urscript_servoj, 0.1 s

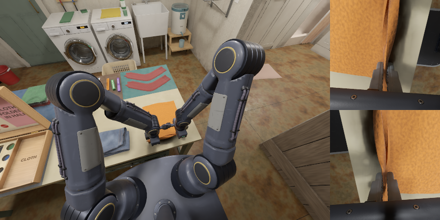R joints -8 35 -6 138 -76 18 -13, 305 -181 856, 6 0 -100, 100 0 6, 7. L joints -35 53 7 119 -52 30 0, 307 -31 856, 5 0 -100, -100 0 -5, 6. Torso joints 554. Base. Head -16 56. Camera 41 -21 1556, 54 -16 -83, -28 -96 0
servoj([-0.1377, 0.6043, -0.0984, 2.4164, -1.3191, 0.3080, -0.2251]) # right
rq_move(238) # right
servoj([-0.6166, 0.9234, 0.1305, 2.0796, -0.9080, 0.5194, 0.0052]) # left
rq_move(240) # left
set_torso([0.554])
set_base([0.000, 0.000, 0.0000])
set_head([-0.2824, 0.9709])

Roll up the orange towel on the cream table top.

servoj([-0.1141, 0.6446, -0.0868, 2.4078, -1.2833, 0.3129, -0.2603]) # right
rq_move(243) # right
servoj([-0.5849, 0.9498, 0.1555, 2.0734, -0.8807, 0.5257, -0.0253]) # left
rq_move(237) # left
